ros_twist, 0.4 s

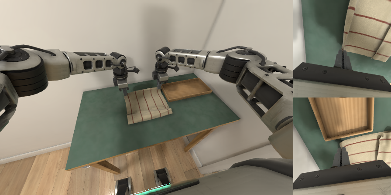R 561 -190 52, 2 0 -100, -100 -6 -2, 2. L 548 23 53, 2 0 -100, -100 -6 -2, 2. Base. Head -12 48. Camera 117 -16 473, 65 -14 -74, -21 -98 0

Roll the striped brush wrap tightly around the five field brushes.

right_twist: {linear: {x: -0.109, y: -0.005, z: 0.115}, angular: {x: 0.00, y: -0.08, z: 0.01}}
right_gripper: {position: 0.000}
left_twist: {linear: {x: -0.110, y: -0.008, z: 0.116}, angular: {x: 0.00, y: -0.10, z: 0.00}}
left_gripper: {position: 0.000}
cmd_vel: {linear: {x: 0.000, y: 0.000}, angular: {z: 0.000}}
head: {pan: 0.00, tilt: 0.00}
